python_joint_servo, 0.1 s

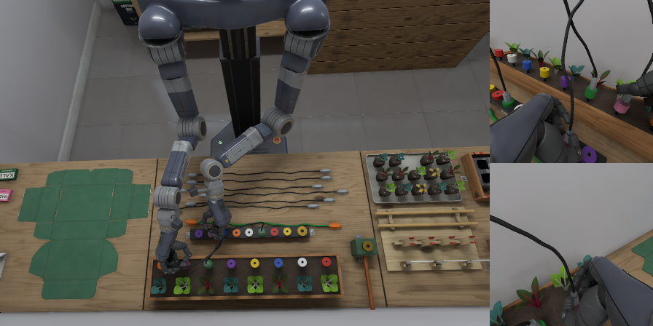R joints -9 35 17 71 -5 -49 54, 710 -194 138, 51 49 -71, 69 -72 0, 8, tips 18 31 107, 18 64 108, 6 43 74, -10 40 66, -21 39 59. L joints -32 35 -22 59 -36 -62 124, 598 -127 74, 50 -49 -71, -70 -71 -1, 8, tips 18 -31 107, 18 -64 108, 6 -43 74, -10 -41 66, -21 -39 59. Torso joints 658. Base. Camera 760 55 1143, -37 -4 -93, 2 100 -5
right.servo_j([-0.156, 0.606, 0.290, 1.243, -0.087, -0.858, 0.936])
right.gripper.move(0.008)
right.move_thumb(0.018, 0.031, 0.107)
right.move_index(0.018, 0.064, 0.108)
right.move_middle(0.006, 0.043, 0.074)
right.move_ring(-0.010, 0.040, 0.066)
right.move_little(-0.021, 0.039, 0.059)
left.servo_j([-0.554, 0.610, -0.384, 1.032, -0.634, -1.078, 2.159])
left.gripper.move(0.008)
left.move_thumb(0.018, -0.031, 0.107)
left.move_index(0.018, -0.064, 0.108)
left.move_middle(0.006, -0.043, 0.074)
left.move_ring(-0.010, -0.041, 0.066)
left.move_little(-0.021, -0.039, 0.059)
torso.move(0.658)
base.move(0.000, 0.000, 0.000)

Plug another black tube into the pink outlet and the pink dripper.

right.servo_j([-0.154, 0.606, 0.291, 1.242, -0.085, -0.857, 0.934])
right.gripper.move(0.006)
right.move_thumb(0.017, 0.033, 0.106)
right.move_index(0.018, 0.061, 0.108)
right.move_ring(-0.010, 0.041, 0.065)
right.move_little(-0.021, 0.040, 0.059)
left.gripper.move(0.006)
left.move_thumb(0.018, -0.033, 0.106)
left.move_index(0.018, -0.061, 0.108)
